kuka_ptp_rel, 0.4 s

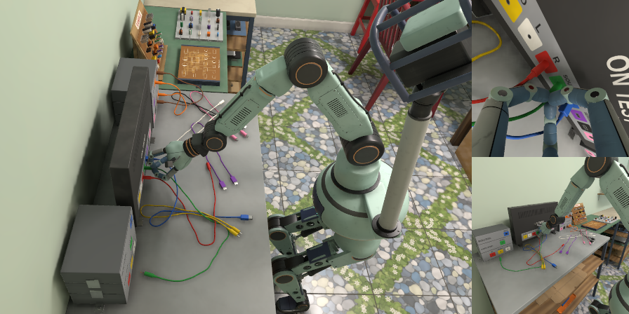R joints -2 24 112 7 -18 55, 622 19 77, 78 0 -63, 31 -87 38, 1, tips 0 -9 133, 4 3 130, -10 5 133. Torso joints 171. Base. Camera 480 931 1123, -9 -68 -73, -100 4 9

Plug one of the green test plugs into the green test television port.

PTP_REL {A1 0.06, A2 -0.60, A3 1.07, A4 -0.34, A5 -0.47, A6 0.31}
GRIP(18.0)
SET_thumb({thumb_x 0.0, thumb_y -16.5, thumb_z 3.9})
SET_index({index_x 16.3, index_y 8.9, index_z 4.4})
SET_middle({middle_x -14.7, middle_y 8.5, middle_z 4.5})
